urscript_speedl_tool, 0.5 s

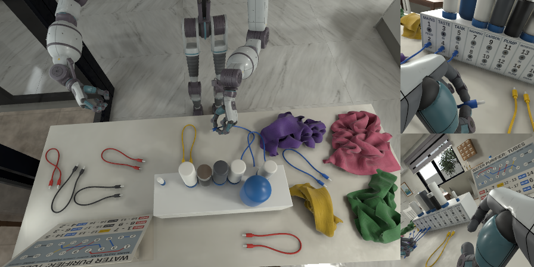R -464 788 546, 90 43 -4, 4 -17 -98, 12, tips 24 36 133, 26 81 135, 9 55 93. L 31 911 453, -56 74 -37, -56 -1 83, 0, tips 23 -43 133, 29 -70 136, 9 -56 79. Base. Camera 970, -5 90 43, 100 5 0

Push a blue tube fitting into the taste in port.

speedl(in_tool([0.000, 0.000, 0.000, 0.00, 0.00, 0.00]), a=5) # right
rq_move(229) # right
set_thumb([0.000, 0.000, 0.000]) # right
set_index([0.000, 0.000, 0.000]) # right
set_middle([0.000, 0.000, 0.000]) # right
speedl(in_tool([-0.117, -0.054, -0.163, 0.47, -0.10, -0.55]), a=5) # left
rq_move(255) # left
set_thumb([0.002, -0.006, -0.005]) # left
set_index([0.001, 0.004, -0.006]) # left
set_middle([0.000, 0.000, 0.000]) # left
set_base([0.000, 0.000, 0.000])
